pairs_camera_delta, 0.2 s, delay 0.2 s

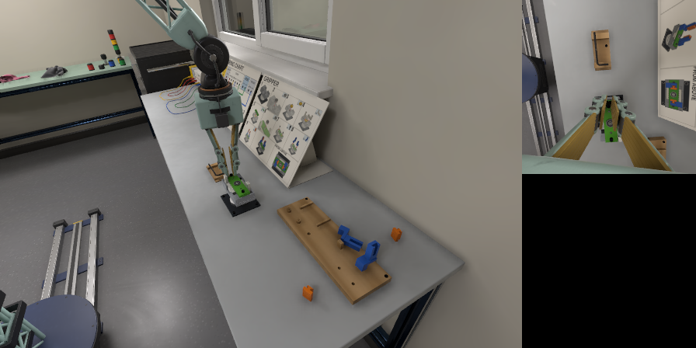R -100 -19 828, 8 81 58, 97 -21 16, 12. Base. Camera 557, -8 -81 -58

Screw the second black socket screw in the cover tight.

position x=+3 y=+0 z=+1 rotation rx=+1.1 ry=+10.9 rz=+7.8 grip=-12 | base forward=+0 left=+0 turn_left=+0.0
